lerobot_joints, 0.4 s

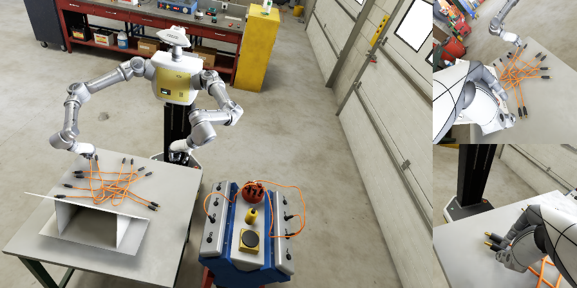R joints 52 57 -53 77 111 -96 -91, 580 -373 40, -14 -10 -98, -51 86 -2, 0, tips 17 39 133, 18 60 135, 7 49 68, -11 46 60. L joints 83 45 -45 63 109 -93 -50, 742 197 342, -3 3 -100, -1 100 3, 16, tips 15 -28 134, 17 -73 135, 7 -47 80, -11 -43 71. Torso joints 774. Base. Camera 1547 366 1200, -75 -1 -66, -14 98 14
{"right_j1.pos": 51.9, "right_j2.pos": 57.0, "right_j3.pos": -52.8, "right_j4.pos": 76.5, "right_j5.pos": 110.8, "right_j6.pos": -96.3, "right_j7.pos": -90.6, "right_grip.pos": 0, "right_thumb_x.pos": 16.8, "right_thumb_y.pos": 39.4, "right_thumb_z.pos": 132.9, "right_index_x.pos": 17.5, "right_index_y.pos": 59.7, "right_index_z.pos": 134.6, "right_middle_x.pos": 7.2, "right_middle_y.pos": 48.8, "right_middle_z.pos": 67.5, "right_ring_x.pos": -10.7, "right_ring_y.pos": 46.3, "right_ring_z.pos": 60.0, "left_j1.pos": 82.6, "left_j2.pos": 45.3, "left_j3.pos": -45.5, "left_j4.pos": 62.5, "left_j5.pos": 109.2, "left_j6.pos": -93.5, "left_j7.pos": -50.0, "left_grip.pos": 15, "left_thumb_x.pos": 14.9, "left_thumb_y.pos": -28.2, "left_thumb_z.pos": 134.1, "left_index_x.pos": 16.6, "left_index_y.pos": -73.0, "left_index_z.pos": 135.1, "left_middle_x.pos": 7.1, "left_middle_y.pos": -47.4, "left_middle_z.pos": 80.0, "left_ring_x.pos": -10.9, "left_ring_y.pos": -43.3, "left_ring_z.pos": 71.0, "t1.pos": 773.5, "forward.pos": 0.0, "left.pos": 0.0, "turn_left.pos": 0.0}

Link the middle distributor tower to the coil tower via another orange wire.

{"right_j1.pos": 52.4, "right_j2.pos": 57.6, "right_j3.pos": -52.3, "right_j4.pos": 77.1, "right_j5.pos": 111.4, "right_j6.pos": -97.1, "right_j7.pos": -89.9, "right_grip.pos": 0, "right_thumb_x.pos": 19.8, "right_thumb_y.pos": 70.2, "right_thumb_z.pos": 118.0, "right_index_x.pos": 24.3, "right_index_y.pos": 28.8, "right_index_z.pos": 117.9, "right_middle_x.pos": 7.1, "right_middle_y.pos": 48.8, "right_middle_z.pos": 67.3, "right_ring_x.pos": -10.6, "right_ring_y.pos": 45.5, "right_ring_z.pos": 60.6, "left_j1.pos": 82.6, "left_j2.pos": 45.3, "left_j3.pos": -45.5, "left_j4.pos": 62.5, "left_j5.pos": 109.2, "left_j6.pos": -93.5, "left_j7.pos": -50.1, "left_grip.pos": 15, "left_thumb_x.pos": 15.2, "left_thumb_y.pos": -28.2, "left_thumb_z.pos": 133.8, "left_index_x.pos": 16.5, "left_index_y.pos": -73.4, "left_index_z.pos": 135.2, "left_middle_x.pos": 6.9, "left_middle_y.pos": -46.7, "left_middle_z.pos": 79.3, "left_ring_x.pos": -11.6, "left_ring_y.pos": -44.0, "left_ring_z.pos": 71.9, "t1.pos": 773.5, "forward.pos": 0.0, "left.pos": -0.2, "turn_left.pos": 0.0}
